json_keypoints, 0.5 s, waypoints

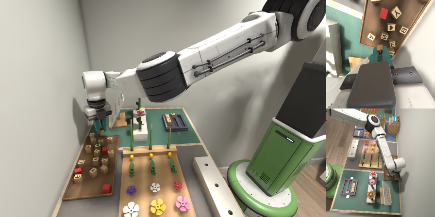R 829 -286 72, 0 0 -100, 94 33 0, 15. Base. Camera 798 305 508, -35 -79 -49, -93 36 8
{"arm": {"points": [828.8, -286.4, 192.0, 812.3, -292.1, 72.0, 845.3, -280.6, 72.0]}, "base": [0.0, 0.0, 0.000]}

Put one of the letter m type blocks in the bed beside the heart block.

{"arm": {"points": [775.1, -286.6, 320.5, 760.8, -290.7, 200.5, 789.1, -281.9, 200.5]}}
